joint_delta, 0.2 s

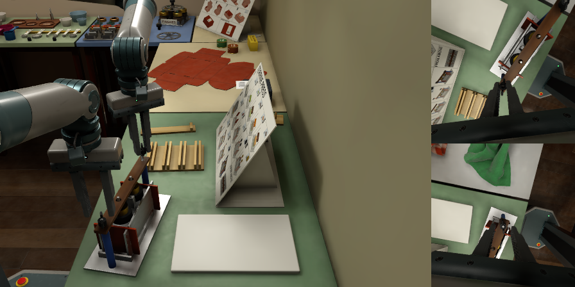R joints 87 43 -109 121 -103 73 -15, 495 -201 187, 0 0 -100, -100 -9 0, 39. L joints 81 21 -100 105 78 -80 30, 538 38 185, 0 0 -100, -83 -56 0, 16. Torso joints 926. Base. Camera 780 -819 758, -5 84 -54, 100 5 -1

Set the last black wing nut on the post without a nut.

L496511495513494499504497 B500500500
